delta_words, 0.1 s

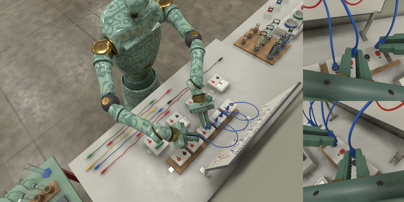R 110 917 338, 82 56 8, 10 0 -100, 10. L 164 915 396, 19 58 -79, -97 0 -23, 10. Base. Camera 1854, -9 85 51, 99 11 0

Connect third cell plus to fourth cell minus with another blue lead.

R right 2 down 4 tipaway 0 close 10 L right 3 down 5 near 1 tipaway 0 close 10 B500500500
